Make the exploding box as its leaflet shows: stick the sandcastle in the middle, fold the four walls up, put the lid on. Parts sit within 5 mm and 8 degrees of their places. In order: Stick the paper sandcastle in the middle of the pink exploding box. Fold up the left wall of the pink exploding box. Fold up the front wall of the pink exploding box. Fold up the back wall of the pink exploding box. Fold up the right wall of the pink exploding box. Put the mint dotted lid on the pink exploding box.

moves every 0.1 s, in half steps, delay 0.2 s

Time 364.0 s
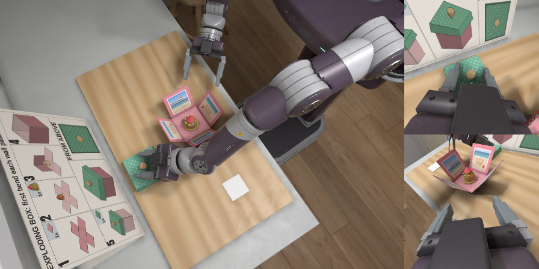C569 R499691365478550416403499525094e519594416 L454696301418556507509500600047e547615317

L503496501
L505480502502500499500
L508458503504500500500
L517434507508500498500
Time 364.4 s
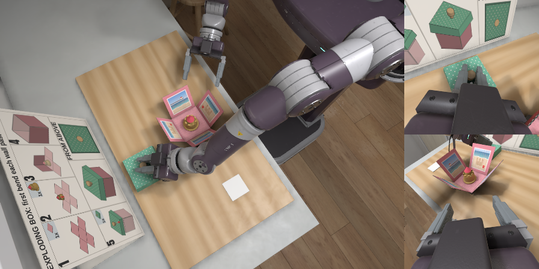C569 R499691365478550416403499525094e519594416 L455696301418556507508500600020e547615317

L529416513513500496500
L541412520518500496500
R502498499 L554422527520500495500
R498498487 L569442535518500496500
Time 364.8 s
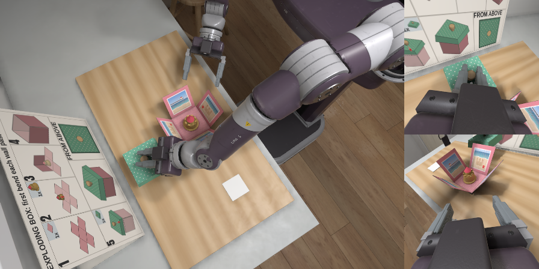C569 R499691365478550416403499525094e519594416 L459681303418557511507492599020e549600317

R494498474 L577464542518500496500
R492498466 L578486544515500495500
R492498466498498501500 L574500541513500496500
R495500471 L556504532510502497500
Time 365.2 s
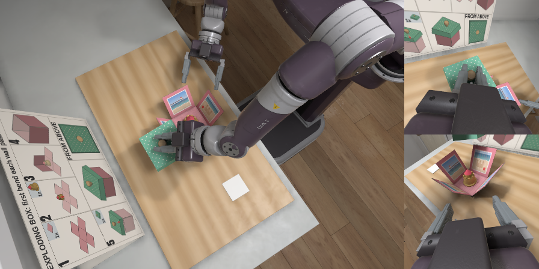C569 R498691361478550416403499525094e519594414 L474670310420558517506479598020e555582318

R495498476 L537504522508502498500
R497498486 L521502510
L509500505
hold
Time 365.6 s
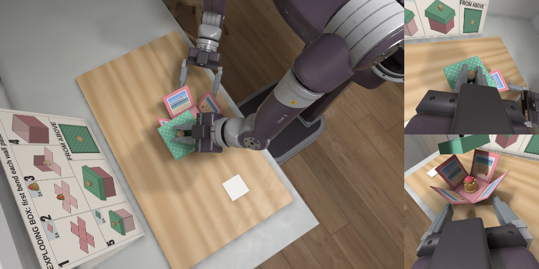C569 R497691354479549416403500524094e519595409 L484671316421558521505473596020e559577319

hold
hold
hold
R500498496 L501510502
R500498491501500502500 L502520504499500498500
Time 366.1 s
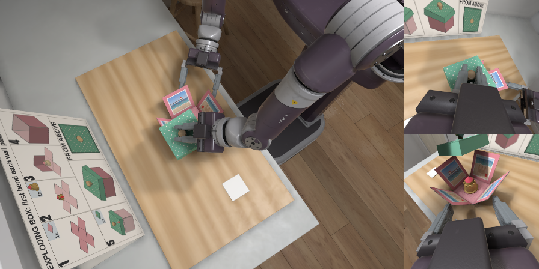C569 R497691354479549416403499524094e519595409 L485671316421558521505472596020e559577319

R499498489 L503518505
R499496489 L504510507
R499496489 L505498515
R499496489 L507490523
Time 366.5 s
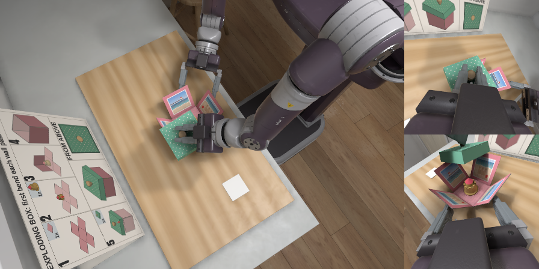C569 R496691352478549416403499524094e520595408 L485675317422559521505473596020e558579319

R498494487 L510484529
R497492486 L509482531
R496490482 L508482534
R496492479 L510484538
